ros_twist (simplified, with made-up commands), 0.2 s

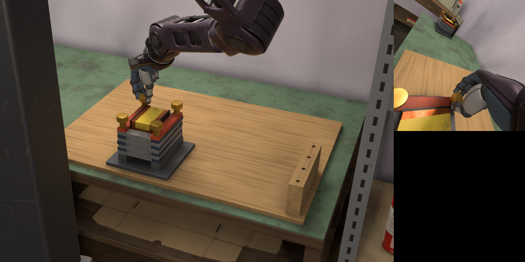R 444 -47 132, 0 0 -100, 70 71 0, 16, tips 10 25 104, 20 52 105, 4 54 105, -8 36 47, -18 35 43. Base. Camera -607 -414 700, 84 19 -51, 23 -97 1

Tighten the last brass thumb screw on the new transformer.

twist: {linear: {x: 0.007, y: -0.007, z: 0.005}, angular: {x: -0.02, y: 0.00, z: 0.01}}
gripper: {position: 0.015}
thumb: {thumb_x: -0.044, thumb_y: -0.128, thumb_z: 0.048}
index: {index_x: 0.005, index_y: 0.061, index_z: 0.020}
middle: {middle_x: 0.002, middle_y: 0.068, middle_z: 0.027}
ring: {ring_x: 0.000, ring_y: 0.000, ring_z: 0.000}
little: {little_x: 0.000, little_y: 0.000, little_z: 0.000}
cmd_vel: {linear: {x: 0.000, y: 0.000}, angular: {z: 0.00}}
